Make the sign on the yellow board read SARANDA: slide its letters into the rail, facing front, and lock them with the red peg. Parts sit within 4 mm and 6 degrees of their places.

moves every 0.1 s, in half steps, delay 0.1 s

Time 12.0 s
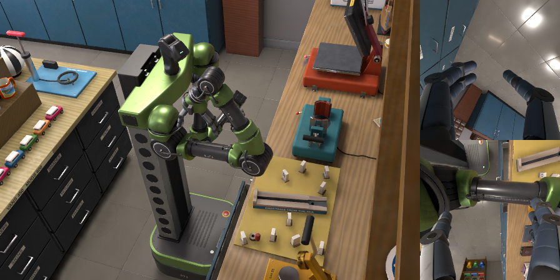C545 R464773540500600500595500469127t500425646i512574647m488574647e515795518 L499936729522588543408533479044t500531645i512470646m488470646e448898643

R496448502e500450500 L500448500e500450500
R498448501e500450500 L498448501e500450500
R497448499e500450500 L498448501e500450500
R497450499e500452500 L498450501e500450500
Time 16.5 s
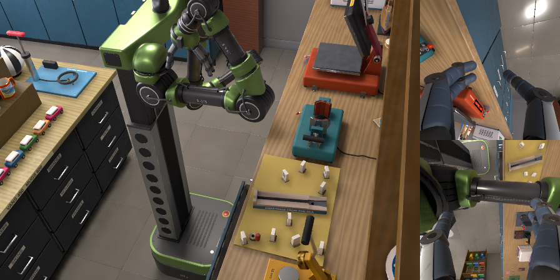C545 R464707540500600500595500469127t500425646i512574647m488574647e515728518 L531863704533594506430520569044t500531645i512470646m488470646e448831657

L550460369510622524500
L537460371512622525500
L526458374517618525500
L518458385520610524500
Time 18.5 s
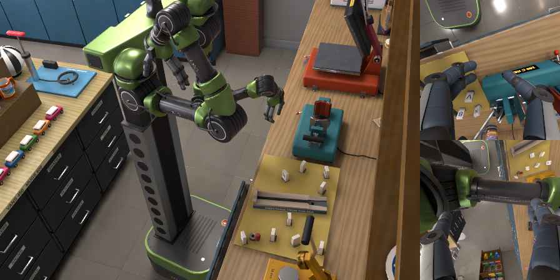C545 R442707526500600500586500450127t500425646i512574647m488574647e490728497 L544850630500600500568500573044t500531645i512470646m488470646e462833653

B495476425
B495476426
B495477429
B495479434
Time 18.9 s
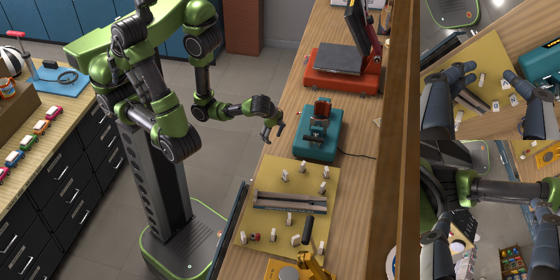C545 R415707517500600500573500432127t500425646i512574647m488574647e456728477 L538850595500600500583500556044t500531645i512470646m488470646e463833636

L499500503 B496482442
B497485452
B498488463
B499492475
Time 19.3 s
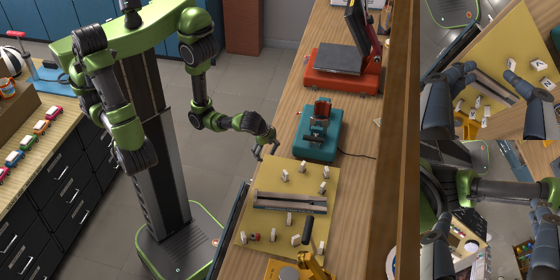C545 R393707514500600500561500421127t500425646i512574647m488574647e426728468 L528850571500600500591500542044t500531645i512470646m488470646e461833623

B499497489
hold
hold
hold
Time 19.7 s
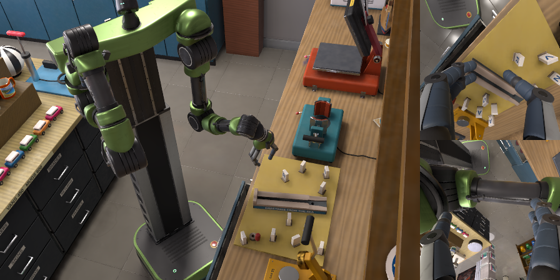C545 R390707514500600500558500419127t500425646i512574647m488574647e419728466 L526850567500600500592500539044t500531645i512470646m488470646e460833619

hold
hold
L494498492500502500500
L490498478500504500500
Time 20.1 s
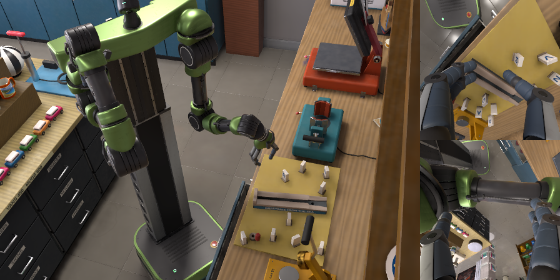C545 R391707514500600500558500419127t500425646i512574647m488574647e419728466 L526850567500600500592500539044t500531645i512470646m488470646e460833619

L481500447500508500500
L468500415500512500500
L459500387499516498500
L451498371496516497500
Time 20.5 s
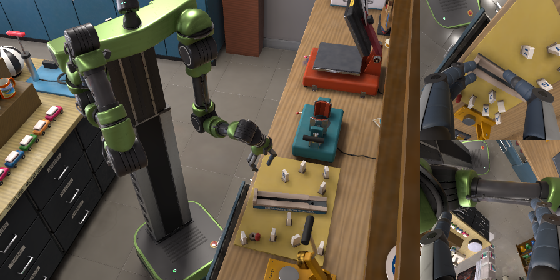C545 R391707515500600500558500419127t500425646i512574647m488574647e419728466 L523850556500600500594500534044t500531645i512470646m488470646e463833616

L447498363495514498500
L446500362495512498500
L446504362496508500500
L448512361
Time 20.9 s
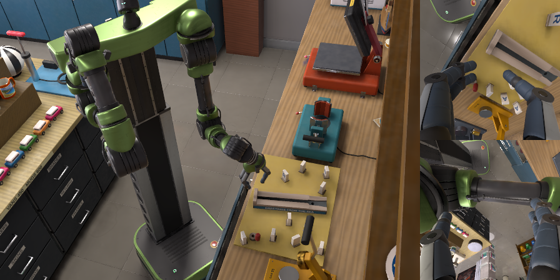C545 R391707514500600500558500419127t500425646i512574647m488574647e419728466 L514851532502600498597499526044t500531645i512470646m488470646e469833604

L450532360499502503500
L451554362502500504500
L453572370504498503500
L458578385503496501500
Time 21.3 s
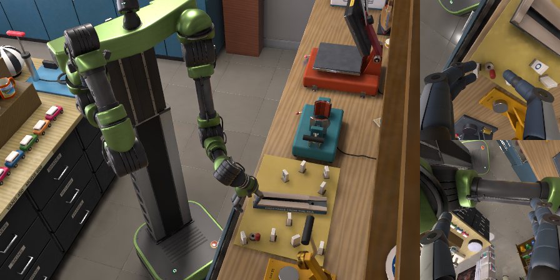C545 R391707514500600500558500419127t500425646i512574647m488574647e419728466 L505857508501600499597499525044t500531645i512470646m488470646e471829587

L469568417
L481554451
L491532482
L498514496
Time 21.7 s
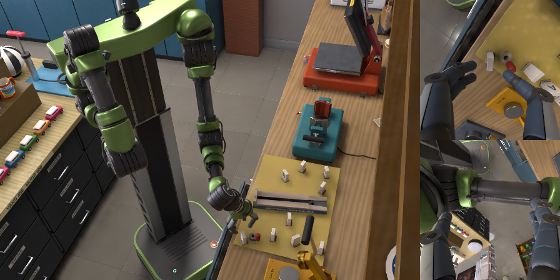C545 R390707514500600500558500419127t500425646i512574647m488574647e419728466 L499869493501600501597499526044t500531645i512470646m488470646e470824574

hold
hold
hold
hold
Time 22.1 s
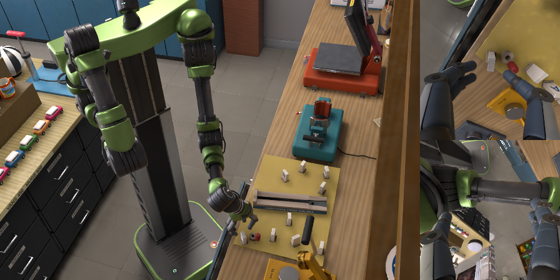C545 R390707514500600500558500419127t500425646i512574647m488574647e419728466 L499870493501600500597499526044t500531645i512470646m488470646e470824574

hold
hold
L500496504
hold
L500498504
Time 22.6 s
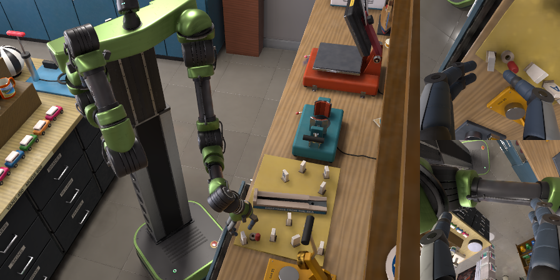C545 R390707514500600500558500419127t500425646i512574647m488574647e419728466 L499870493501600500597499526044t500531645i512470646m488470646e470824574

hold
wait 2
L502516504t500495500i500505500m500505500
L504532503501500502500
L504546503
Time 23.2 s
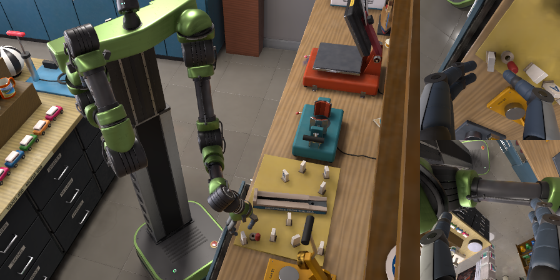C545 R390707514500600500558500419127t500425646i512574647m488574647e419728466 L499870493501600500597499526042t500530645i512471646m488471646e470824574

L503546501t500496500i500505500m500505500
L501538502498500501500t500496500i500505500m500505500
L501528502t500496500
Lt500496500i500505500m500505500
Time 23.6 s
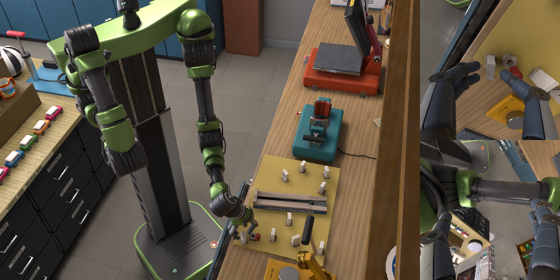C545 R390707514500600500558500419127t500425646i512574647m488574647e419728466 L500878493500600501597500526030t500524645i512477646m488477646e471824574

L500506504t500496500i500505500m500505500
Lt500496500
Lt500496500i500505500m500505500
Lt500496500i500505500m500505500
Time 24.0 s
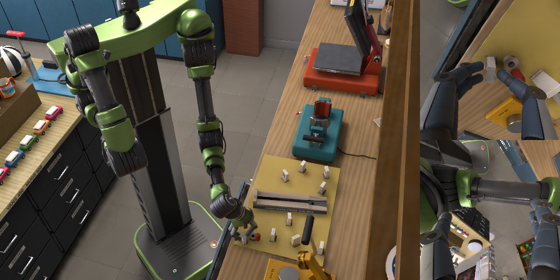C545 R390707514500600500558500419127t500425646i512574647m488574647e419728466 L500880493500600500597500526020t500519645i512482646m488482646e471825575

Lt500496500i500505500m500505500
Lt500496500i500505500m500505500
L501496502t500501500i500505500m500505500
L502482504497498499500t500494498i500505498m500504498
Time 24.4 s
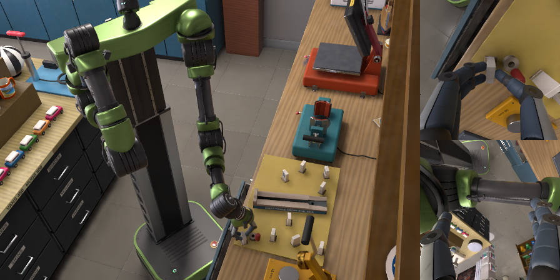C545 R390707514500600500558500419127t500425646i512574647m488574647e419728466 L500880493500600500597500526012t500516645i512487647m488487647e471825575

L504464505490494498500t500481491i500513494m500513494
L513440514470480492500t500469483i500521489m500521489
L527422523450462489500t500469480i500524487m500524487
L544420532436440491500t500470482i500525487m500525487
